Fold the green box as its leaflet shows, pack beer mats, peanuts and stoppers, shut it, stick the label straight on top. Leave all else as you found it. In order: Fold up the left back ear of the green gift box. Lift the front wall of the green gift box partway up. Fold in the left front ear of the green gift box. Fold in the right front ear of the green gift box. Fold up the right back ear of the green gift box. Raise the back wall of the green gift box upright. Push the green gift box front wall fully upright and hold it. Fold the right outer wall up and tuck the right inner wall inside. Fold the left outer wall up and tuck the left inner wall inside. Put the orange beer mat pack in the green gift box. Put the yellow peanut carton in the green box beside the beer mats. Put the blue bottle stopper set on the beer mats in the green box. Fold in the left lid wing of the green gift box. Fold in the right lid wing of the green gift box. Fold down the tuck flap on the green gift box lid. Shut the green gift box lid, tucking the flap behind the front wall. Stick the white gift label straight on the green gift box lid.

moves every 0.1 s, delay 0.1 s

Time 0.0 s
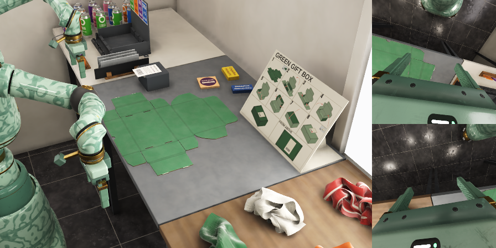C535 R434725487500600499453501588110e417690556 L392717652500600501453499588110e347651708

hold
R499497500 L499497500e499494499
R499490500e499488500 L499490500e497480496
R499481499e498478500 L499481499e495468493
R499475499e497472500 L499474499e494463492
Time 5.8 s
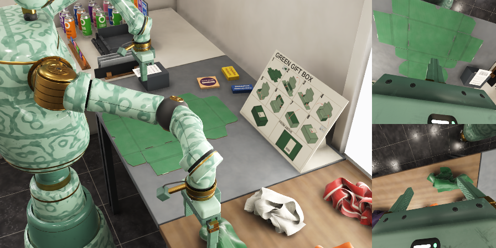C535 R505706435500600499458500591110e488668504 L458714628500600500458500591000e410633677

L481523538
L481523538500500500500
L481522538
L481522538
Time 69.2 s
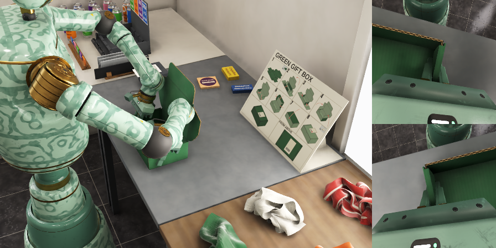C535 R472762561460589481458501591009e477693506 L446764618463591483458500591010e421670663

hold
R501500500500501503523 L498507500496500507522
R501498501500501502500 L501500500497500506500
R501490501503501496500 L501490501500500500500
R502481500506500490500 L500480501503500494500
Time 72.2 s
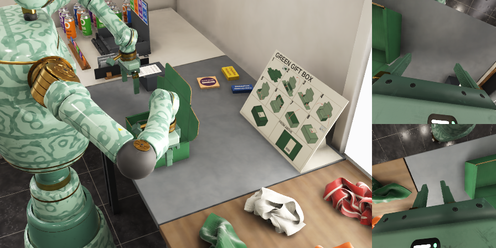C535 R483728524500600501458499591032e467665454 L441737657500600499450501587108e387646691

L500502549501496500500
L502502550501496500500
L501502550501496500500
L500502549501496500500
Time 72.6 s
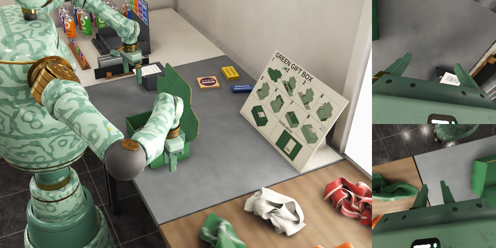C535 R485727517500600501458499591032e463661449 L441738678500600499446501584108e379649693

L501501545501497500500
L501500529500498500500
L500500511
hold
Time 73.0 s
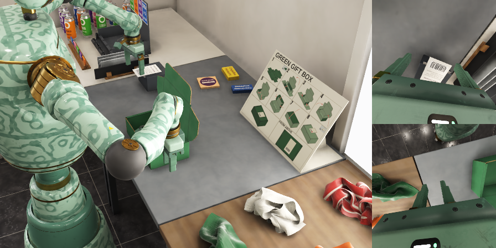C535 R485727517500600500458500591032e463661449 L441739695500600500442500582108e377650694

hold
hold
hold
L499500499
hold
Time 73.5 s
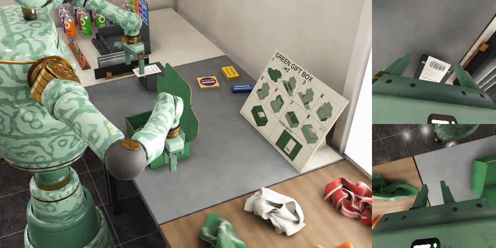C535 R485727517500600500458500591032e463661449 L441739696500600499442500582108e377651694

L499499500
hold
hold
B500500499
B501504493
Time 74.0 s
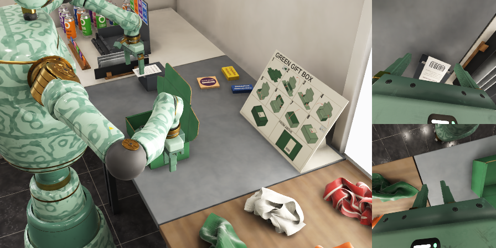C535 R485727517500600500458500591032e463661449 L441739696500600499442500582108e376650694

B504512480
B508520465
R500499502 B511527451
B513533441
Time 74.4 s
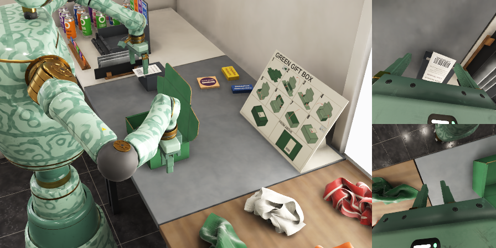C535 R483727516500600501461499592032e457661449 L446739696500600500445500584108e383650698

B515538432
B517541427
B517542424
B517541425
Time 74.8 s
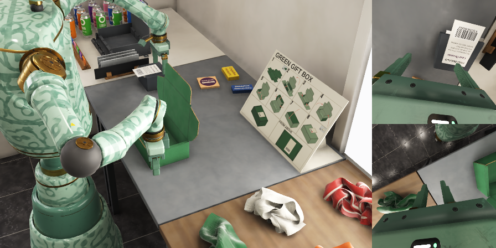C535 R472727513500600500481500598032e435661453 L473739697500600500464500593108e410650711

B516539429
B515536436
B512530446
B509523458
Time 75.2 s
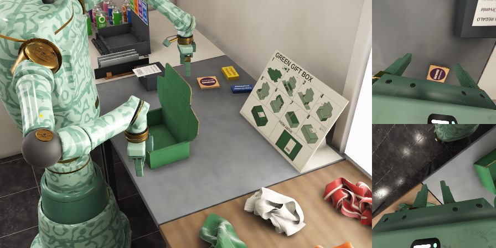C535 R461727512500600500502500600032e411661461 L500739692500600499484500599108e441650719

B506516472
B503508487
hold
hold
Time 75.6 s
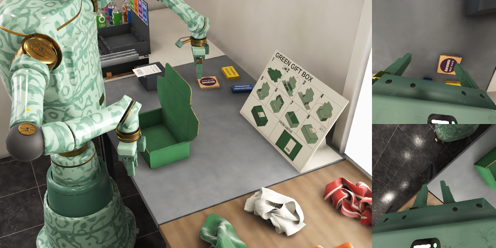C535 R456727513500600500511500599032e402661466 L511739689499600500493500600108e455650720

hold
hold
hold
L510500519500498500500
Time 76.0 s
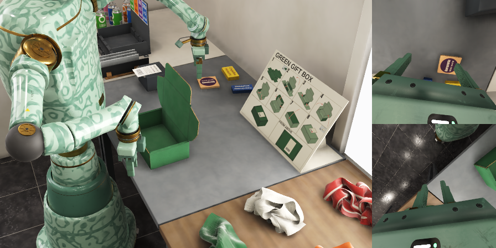C535 R456727513500600500511500599032e402661466 L511739689500600500493500600108e455650720

L521500539500496500500
L526501548500495499500
L525505545500495499500
L518519532501495500500
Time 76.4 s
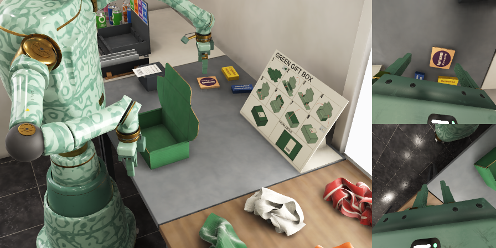C535 R456727513500600500511500599032e402661466 L518739701500600499488501599108e455652720

L509530517501495500500
L503524506
L501509502
L500501500
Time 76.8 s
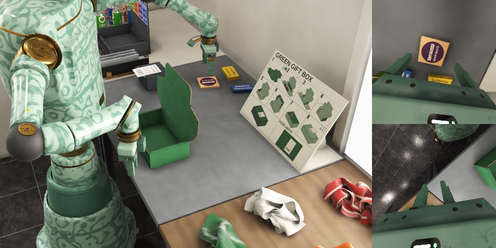C535 R456727513500600500511500599032e402661466 L522747711499600500482500598108e459659715

hold
L500502500500500500497
L502514499
L504527497500501500497
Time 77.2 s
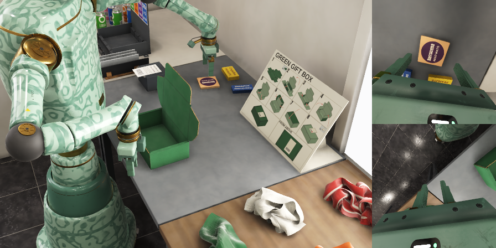C535 R456727513500600500511500599032e402661466 L523748711500600500482500598106e459660715

L503531497
L501528498
L501525499500500499500
L500522500
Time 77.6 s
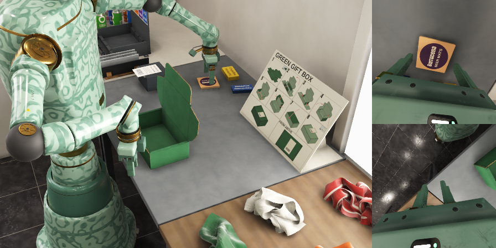C535 R456727513500600500511500599032e402661466 L524760710499600500483500599102e462668709

L500513500
hold
L500501501500500500497
hold
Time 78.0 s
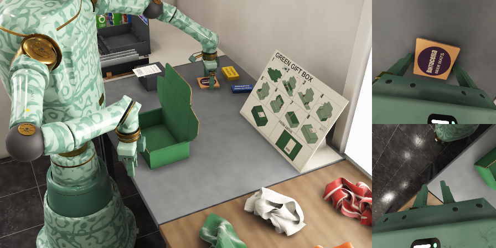C535 R456727512500600500511500599032e402661466 L524766710500600500483500599102e463672705

L500501500500500500497
hold
L499501500499501499497
hold
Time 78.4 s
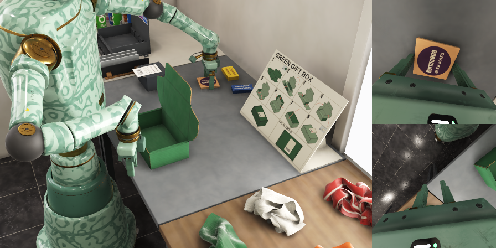C535 R456727513500600500511500599032e402661466 L524766710500600501483499598096e463672705

L500501500499500500497
L500501500
L500501499500500500497
hold
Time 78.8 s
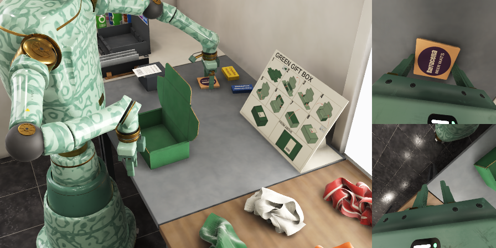C535 R456727513500600500511500599032e402661466 L524766710500600500483500598090e463672705

L499501500499500500497
L499501500
hold
L499501500500500500497
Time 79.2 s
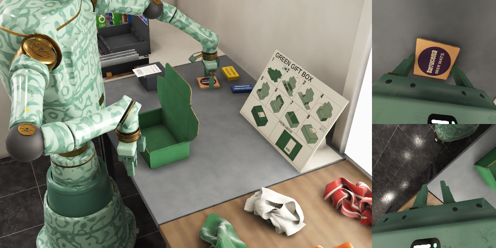C535 R456727513500600500511500599032e402661466 L524766710500600500483500599089e463672705

hold
hold
L499481500e498482511
L499461499e495468521
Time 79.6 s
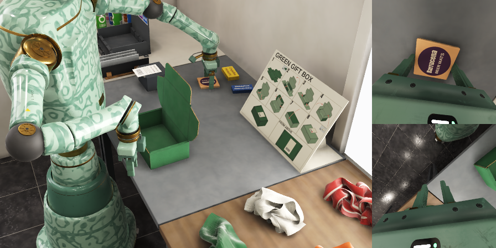C535 R456727513500600500511500599032e402661466 L524766710500600501483499599088e463672705

L499449500e491463524
L495451498e489468522
L484457492
L472465486
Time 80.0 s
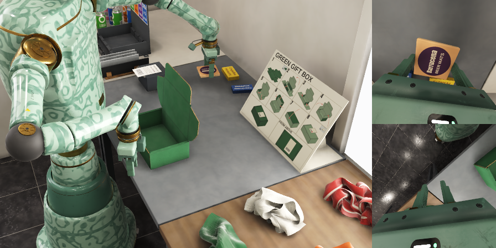C535 R456727513500600500511500599032e402661466 L523749709500600501483500598088e460659714

L461479481499501500500
L454490478
L451497476
L451499475
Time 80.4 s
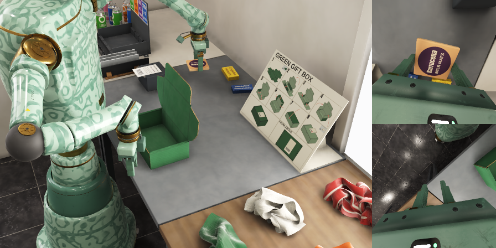C535 R456727513500600500511500599032e402661466 L509739702501600500484500599088e448651725

L452499475
L451499475
L451499476
L451499476
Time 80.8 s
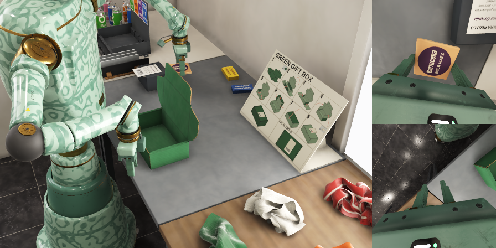C535 R456727513500600500511500599032e402661466 L489739692501600500484500599088e438651732

L451499476
L452499476
L452500476500501501500
L455500477
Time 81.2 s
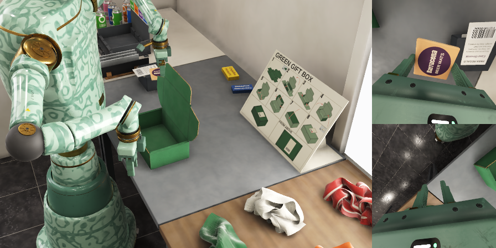C535 R456727513500600500511500599032e402661466 L469739682501600500483500599088e431652735

L472499485499500501500
L490499495
hold
hold
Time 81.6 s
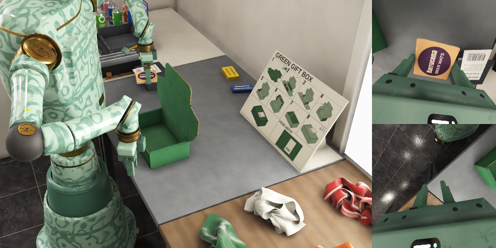C535 R456727513500600500511500599032e402661466 L457739675501600500484500599088e429653735

hold
B500499501
B499494508
B499484521
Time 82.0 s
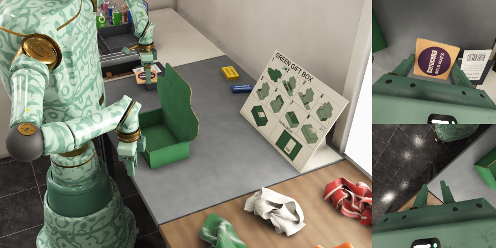C535 R456727513500600500511500599032e402661466 L457739676500600500484500599088e429653735

B498473537
B498464549
B498458556
B498456559
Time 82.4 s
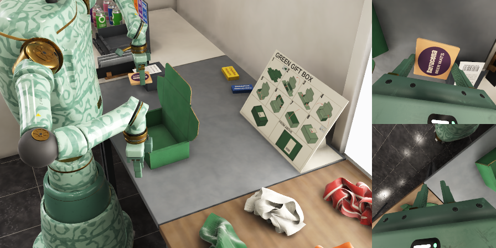C535 R461727511500600500503500600032e414661458 L450739673500600499477501597088e415653729

L500500500 B498458557
B498464550
B498472538
B498482524
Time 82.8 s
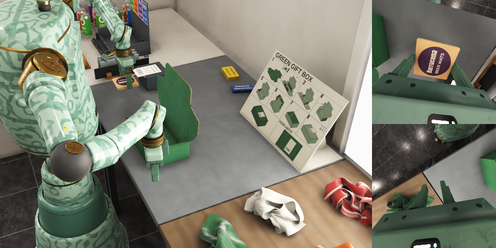C535 R474727507500600500487500599032e435661448 L435739665500600500461500592088e392653715

hold
hold
hold
hold
